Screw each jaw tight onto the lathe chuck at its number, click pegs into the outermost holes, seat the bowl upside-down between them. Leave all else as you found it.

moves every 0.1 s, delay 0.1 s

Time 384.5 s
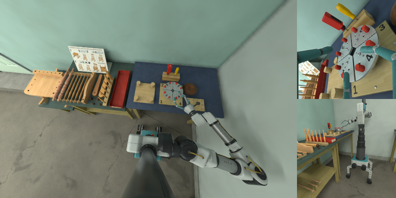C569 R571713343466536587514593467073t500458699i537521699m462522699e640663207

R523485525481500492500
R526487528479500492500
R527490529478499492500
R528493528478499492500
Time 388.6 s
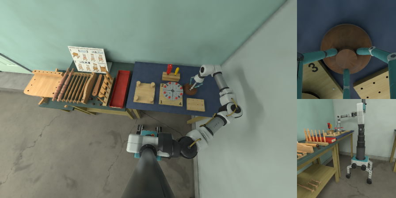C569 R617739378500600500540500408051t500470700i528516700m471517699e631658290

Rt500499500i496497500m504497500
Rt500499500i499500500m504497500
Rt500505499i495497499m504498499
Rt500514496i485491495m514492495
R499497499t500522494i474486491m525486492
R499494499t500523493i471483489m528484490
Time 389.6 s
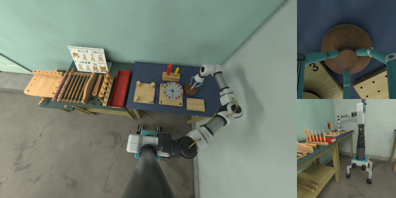C569 R617737378500600500540500408041t500475699i524515699m476514699e631658290

hold
R499497499
hold
hold
R499492499
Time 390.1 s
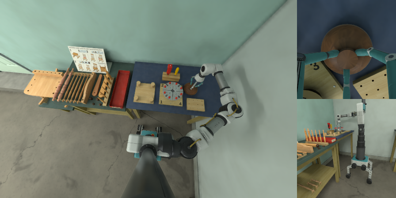C569 R617736378500600500540500408041t500475699i524515699m476514699e631657289

R498485499
R496472498
R493460497
R485445495e500479500
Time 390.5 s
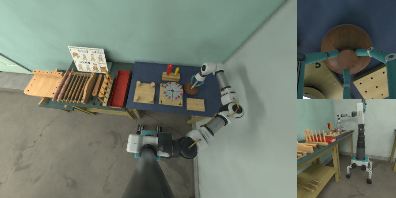C569 R617731378500600500540500408041t500475699i524515699m476514699e631656289

R477435493499500500500e498474501
R464432489
R453434486i471483489m528485490
R442442482
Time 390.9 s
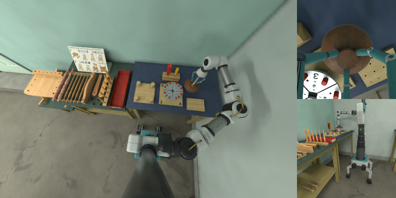C569 R610713376500600500539500408041t500475699i524515699m476514699e631649289

R434451480
R427463477
R424474476
R422489475
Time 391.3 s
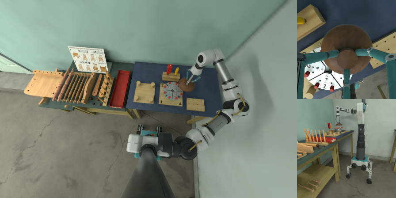C569 R590698370500600500540500408041t500475699i524515699m476514699e629643292

R425502476
R436515479e490504514
R451524484i470484489e493507510
R469525489
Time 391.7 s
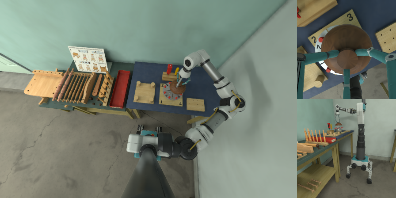C569 R568699363501600500540499408041t500475699i524515699m476514699e625643297

R483522493
R492513497
hold
Rt500520494m529485490
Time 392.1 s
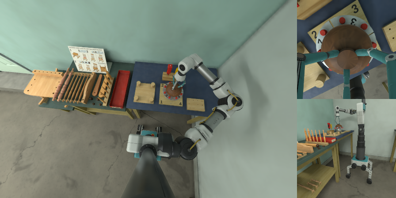C569 R562706361500600499540499408041t500475699i524515699m476514699e624645299

R499499499
hold
hold
hold
R499501499
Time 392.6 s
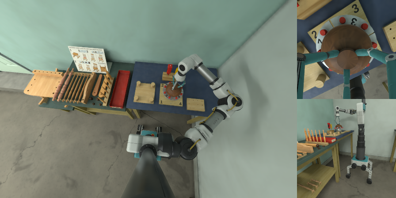C569 R562706361500600499540499408041t500475699i524515699m476515699e624645299

R499503500
R499505500
R499505500
R498505499
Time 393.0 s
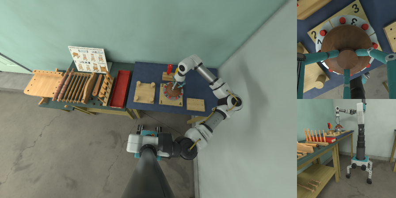C569 R562708362500600499540499408041t500475699i524515699m476515699e624645299

R499506499m529486490
R499508499
R499509499
R499508499
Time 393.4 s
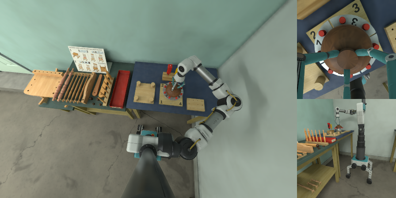C569 R562710362500600499540499408041t500475698i524515699m476515699e624646299

R499507499
R499505499
R499504499
hold
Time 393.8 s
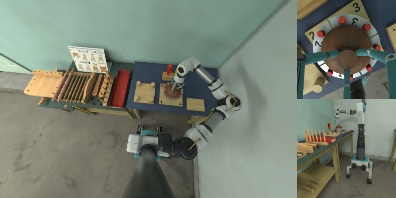C569 R562713362500600499540499408041t500475698i524515699m476515699e624648299

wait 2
Rt500510498i485492496m515493496
Rt500501500i500500501m500500501
R498498499t500499500i501500500m499500500
Rt500499500i501501500m499501500
R498496499t500498499i501501499m499501499
R499493499t500497500i502501500m498501500
